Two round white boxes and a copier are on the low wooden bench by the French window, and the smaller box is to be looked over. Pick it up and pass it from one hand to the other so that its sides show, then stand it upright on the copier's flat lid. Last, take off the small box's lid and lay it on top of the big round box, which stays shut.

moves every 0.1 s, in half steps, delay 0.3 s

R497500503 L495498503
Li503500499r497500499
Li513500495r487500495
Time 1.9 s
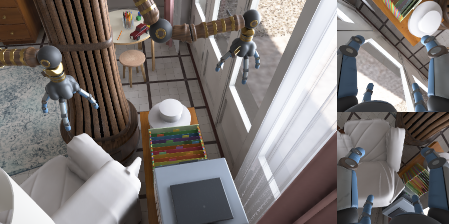C550 R396720440500600500599500514196t500390679i609500679m500609679r391500679e291655461 L598724521500600500401500487195t500610679i610500679m500390679r390500679e492666517

Li523500489r477500489
Li529500483r471500483
Li523500484r477500484
Li514500489r486500489
Li507500494r493500494
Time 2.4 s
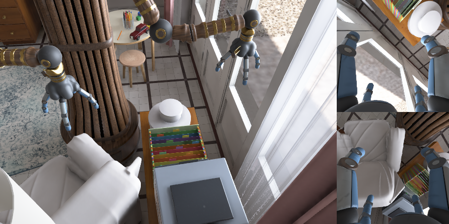C550 R396720440500600500599500514196t500390679i609500679m500609679r391500679e291655461 L598724521500600500401500486195t500610679i631500669m500390679r369500669e492666517

hold
hold
Rt500498499i503500499m500503499r497500499 Li501500499r499500499
Rt500490494i510500495m500510495r490500495
Rt500481488i520500489m500520489r480500489
Rt500476483i524500485m500524485r476500485
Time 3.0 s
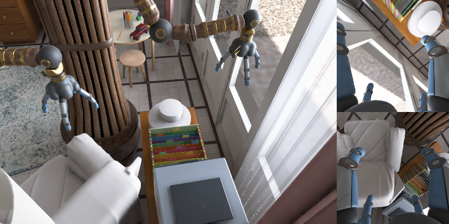C550 R396720440500600500599500514196t500390679i609500679m500609679r391500679e291655461 L598724521500600500401500486195t500610679i645500658m500390679r355500658e492666517

Rt500482486i520500487m500520487r480500487
Rt500490491
Rt500497496
hold
Ri501500499m500501499r499500499
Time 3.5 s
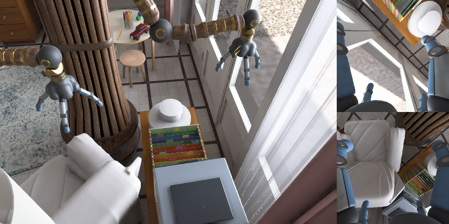C550 R396719440500600500599500514196t500365661i635500664m500635664r365500664e291655461 L598724521500600500401500486195t500610679i646500657m500390679r354500657e492666517

hold
Le520480479
L497500503e520476471
Le520474471
R502504501499502497500t500505505i494500503m500494503r506500503 L493500502500502500500
R509506499498504493500 L484504503500504500500
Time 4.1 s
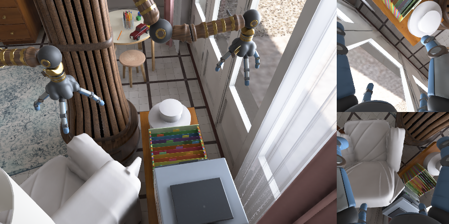C550 R396719440500600500599500514196t500363658i638500662m500638662r362500662e291655461 L598724521500600500401500486195t500610679i646500657m500390679r354500657e492665514

R521508494497508489500t500505505i494500503m500494503r506500503 L472510508500510500500
R537512491497512484500t500504503i495500502m500495502r505500502 L458516512500516500500
R551516487497516478500t500500499i499500500m500499500r501500500 L446522512500520500500
R561516482494520473500t500505503i491500505m500491505r509500505 L437526513500524500500e462524513
R564514477493524470500t500501502i499500501m500499501r501500501 L435528512500528500500
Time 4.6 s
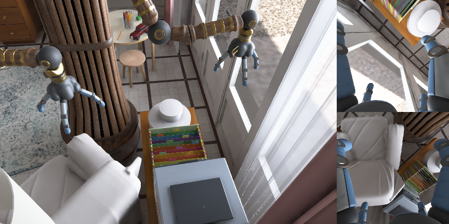C550 R401721438506600499599494509196t500368664i632500665m500632665r368500665e292658464 L594725522500600500400500493195t500610679i646500657m500390679r354500657e487668515

R567510476494524468500t500504502i492500504m500492504r508500504 L433528512499528502500
R565508475494522467500t500499500i503500499m500503499r497500499 L432528514499528502500
R561504474494522467500 L434528514499528502500
R559498469494522468500i504500498m500504498r496500498 L436528515499526502500
R557494468492522468500e537518516 L437526513497526501500
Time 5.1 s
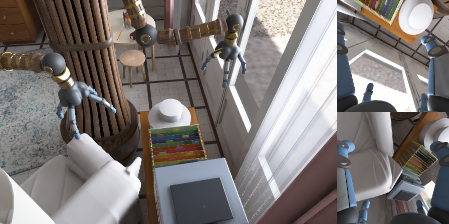C550 R420724432530595492595469490196t500372666i625500668m500625668r375500668e297666473 L577732525501600501402501518195t500610679i646500657m500390679r354500657e469678524

R553492467492522466500 L437526511497528501500
R549488466494522467500 L439526513499528502500
R547486465494522467500 L441526514500528500500
R545482464492520466500 L441526512500528500500
R539478464492520466500 L439524513499528502500
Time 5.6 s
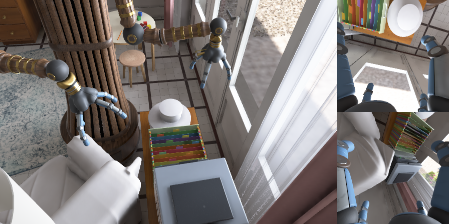C550 R438722422553582479578443474196t500371666i629500666m500629666r371500666e303673483 L560739528501600500410500544195t500610679i646500657m500390679r354500657e453684541

R535476463492520466500 L441524514497528501500
R531474462493520464500 L443524513497528501500
R527470463493518464500 L446524512499528502500
R522468465492518466500 L448522512500528500500
R518464464492518466500 L448522512500528500500
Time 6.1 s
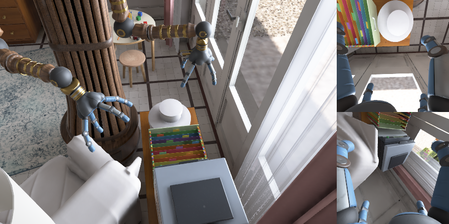C550 R451715410570561464550421465196t500371666i629500666m500629666r371500666e310678493 L545746531501600500426500567195t500610679i646500657m500390679r354500657e440686560

R513462466493518464500 L448520512497528501500
R509460467493516464500 L448520512499530502500
R504460468490516465500 L452520512500530500500
R497458470490516465500 L453520510498530499500
R492456472488514465500 L454520510497530501500e501490534
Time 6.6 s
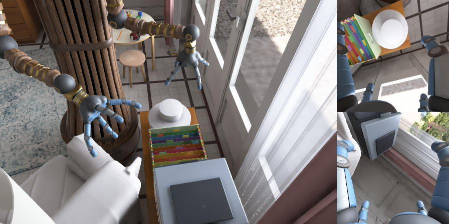C550 R458705399579534449516408464196t500371666i629500666m500629666r371500666e316681499 L530752533500600500447500585195t500610679i646500657m500390679r354500657e430683576

R487454475488514465500 L456518511499530502500e513486542
R482452477489514463500 L459516510500530500500e516486541
R481456481488512465500 L461516508498530499500
R478456484487510464500 L463516509500530500500
R475454487487508464500 L466514508500530500500
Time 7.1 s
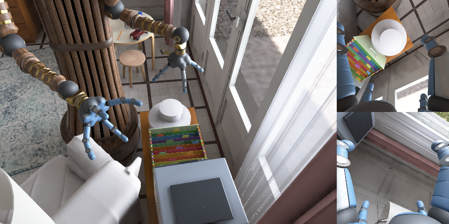C550 R459691389577504436481406472196t500371666i629500666m500629666r371500666e324682505 L518757535500600500475500597195t500610679i646500657m500390679r354500657e427677593

R472458491486508466500 L473510506500528500500
R473462493487508470500 L479508508499526502500
R478470497490506478500 L484506505497520501500
R484480499492504485500 L490504505498512499500
R489490503494502492500 L493502502500508500500
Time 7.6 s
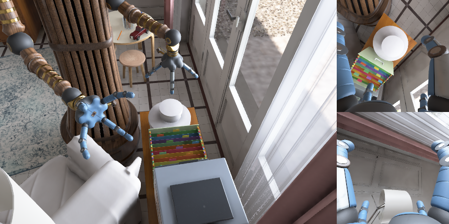C550 R454678385567472432450415485196t500371666i629500666m500629666r371500666e330682506 L510761537500600501503499600195t500610679i646500657m500390679r354500657e426673603

R491496501
hold
hold
hold
hold
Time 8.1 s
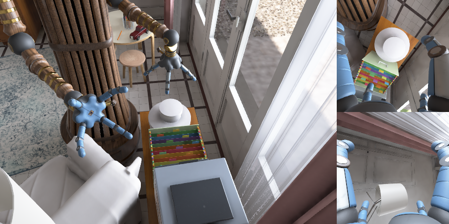C550 R451673384563463432441420491196t500371666i629500666m500629666r371500666e331682506 L508761537500600500512500599195t500610679i646500657m500390679r354500657e427672605

hold
L496502505
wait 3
R495504503 L499504502
R495512503e514502475 L499512502e515524480
R495522503e514516475 L497522501e514536482
R495532503e514528475 L497532503e513548481
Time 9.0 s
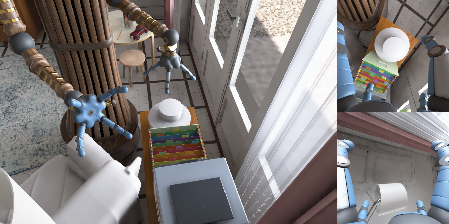C550 R451673384563463432441419491196t500371666i629500666m500629666r371500666e331682506 L508762537500600500512500599195t500610679i646500657m500390679r354500657e426672605

R495542503e514532475 L499542504e513552479
R495552503e515532473 L499552502e516554478
R497550501e515530473 L497550501e516554478
R497542501e514532475 L497544501e513552479
R495538503e514532477 L497540501e513552481
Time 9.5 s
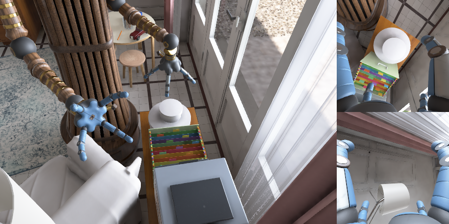C550 R451682384563463432441419491196t500371666i629500666m500629666r371500666e331691505 L508770538500600500512500599195t500610679i646500657m500390679r354500657e427681605

R495540503e513532479 L497540503e513552481
R495542503e514532477 L499542504e513552481
R497538503e514532477 L499540502e513552481
R497538503e514532477 L497538501e513552481
R495540503e514532477 L497540501e513552481
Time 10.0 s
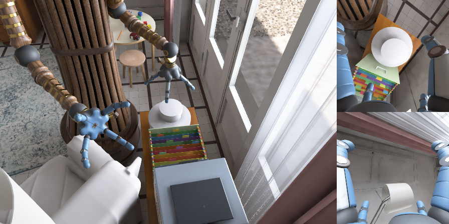C550 R451694384563462432441419491196t500371666i629500666m500629666r371500666e331702505 L507783537500600500512500599195t500610679i646500657m500390679r354500657e427692604

R495540503e514532477 L499540502e513552481
R496538501e514532477 L499540502e514552482
R497540501e514532477 L497540501e513552481
R497540503e511532478 L497540501e512552483
R497538503e511534480 L499538502e512550483
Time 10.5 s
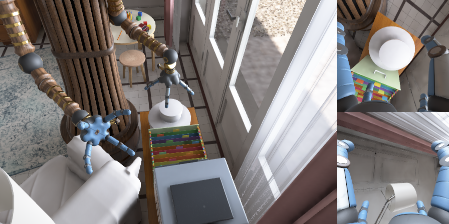C550 R451706384563462432441420491196t500371666i629500666m500629666r371500666e331713505 L508794537500600500512500599195t500610679i646500657m500390679r354500657e427703604

R495538503e513534481 L499540502e512552483
R495536503e513534481 L499536502e512550483
R495526503e510530482 L497526501e511546485
R497512503e511516480 L497514503e511532485
hold
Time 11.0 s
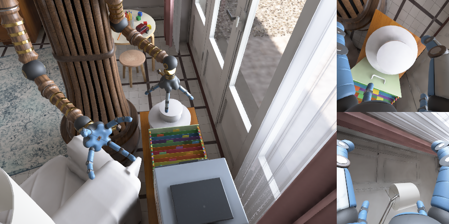C550 R451716384563463432441419491196t500371666i629500666m500629666r371500666e331724505 L508805537500600500512500599195t500610679i646500657m500390679r354500657e427715604

L499500502
hold
hold
R496502501
L502508501t500494500m500506500
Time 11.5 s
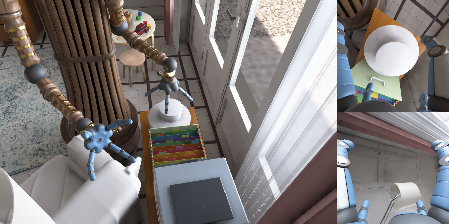C550 R451719384563463432441419491196t500371666i629500666m500629666r371500666e331727505 L507807537500600500512500599195t500610679i646500657m500390679r354500657e427717605

L507516498t500489500m500511500
L512530496t500493502i498500502m500511503r502500502
L515548494t500501500i500500501m500500499r500500501
L512564496t500500499m500502499
L508572496t500499499m500501499
L502572501t500496499
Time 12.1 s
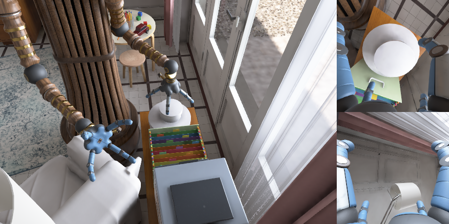C550 R451719384563463432441419490196t500371666i629500666m500629666r371500666e331727505 L510812537499600500512500599181t500601680i645500658m500400680r355500658e429719601

L497568501t500492501m500512502
L497560501t500484503i497500503m500525503r503500503
L497548501t500498500i501500498m500502499r498500498
L497534501t500497499i502500498m500499498r498500498
L499522502t500498498m500494498
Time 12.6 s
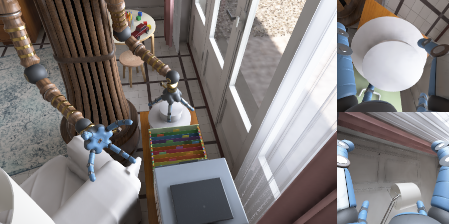C550 R451719384563463432441419490196t500371666i629500666m500629666r371500666e331727505 L511831536499600500512500599170t500596679i644500659m500406680r356500659e432723595

L499512502t500492501i498500502m500517500r502500502
Lt500501500i501500500m500501500r500500499
Lt500499500m500500499
Lt500500499
Lr495500496
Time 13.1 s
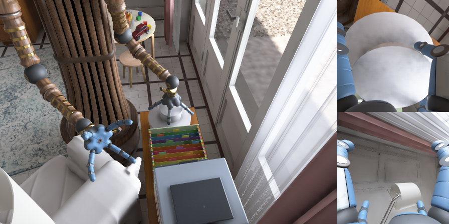C550 R451719384563463432441419490196t500371666i629500666m500629666r371500666e331727505 L511838536499600500512500599149t500587680i645500659m500418680r355500658e433723593

Lt500497499m500505500r495500496
Lt500492499m500511500
Lt500488500m500513500
Lt500490500m500512500
Lt500503500m500503500
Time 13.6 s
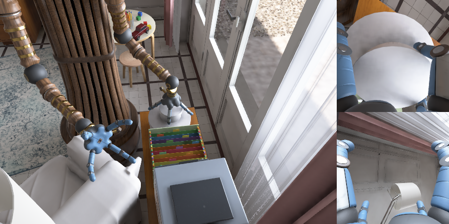C550 R451719384563463432441419491196t500371666i629500666m500629666r371500666e331727505 L511838536500600500512500599150t500586679i645500658m500416679r356500659e433723593

Lt500500501i498500501m500511500r502500502
Lt500494500i494500505m500518499r506500505
Lt500488500i491500507m500519499r508500507
Lt500485499i492500506m500521498r508500507
Lt500485499i494500504r508500506
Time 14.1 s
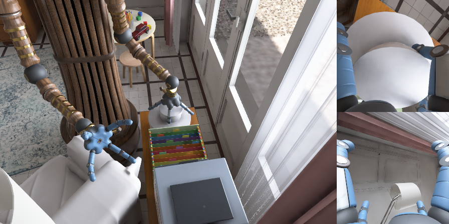C550 R451719384563463432441419491196t500371666i629500666m500629666r371500666e331727505 L511838536500600500512500599140t500582679i643500660m500423679r355500658e433723593

Li498500501m500521498r508500506
Lr508500505
Li501500499m501521498r508500505
L499498502
L499494502m502521498r507500504
